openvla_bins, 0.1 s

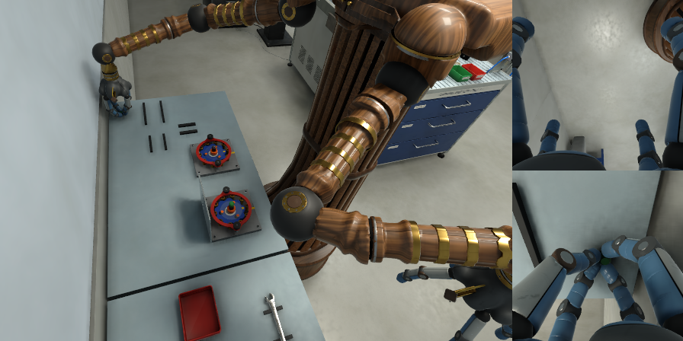R -621 -277 1322, -9 64 77, -88 -42 24, 8, tips 0 -7 179, 22 -1 178, -2 21 178, -10 3 179. L 447 308 650, -9 64 76, -85 -45 28, 195, tips 0 110 179, 110 0 179, 0 -110 179, -110 0 179. Base. Camera 1763, 9 -64 -77

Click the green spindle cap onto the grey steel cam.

128 128 128 128 128 128 10 128 125 129 130 128 129 127 130 129 125 128 129 128 128 128 128 128 128 255 128 128 128 128 128 128 128 128 128 128 128 128 128 128 128
